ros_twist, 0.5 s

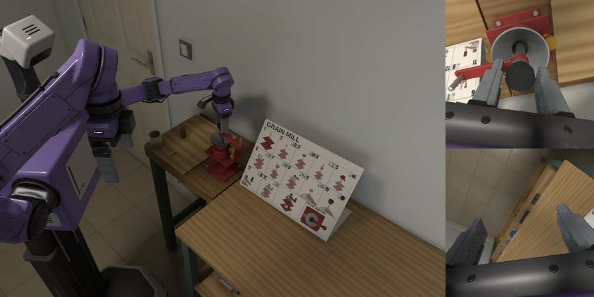R 354 -233 601, 0 0 -100, 0 100 0, 94. L 521 360 244, 0 0 -100, -44 90 0, 43. Base. Camera 606 -742 1085, -6 75 -66, 100 7 -1

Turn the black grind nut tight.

right_twist: {linear: {x: 0.000, y: 0.000, z: 0.000}, angular: {x: 0.00, y: 0.00, z: 0.00}}
right_gripper: {position: 0.094}
left_twist: {linear: {x: -0.001, y: 0.000, z: -0.001}, angular: {x: 0.00, y: 0.00, z: -0.16}}
left_gripper: {position: 0.026}
cmd_vel: {linear: {x: 0.000, y: 0.000}, angular: {z: 0.000}}
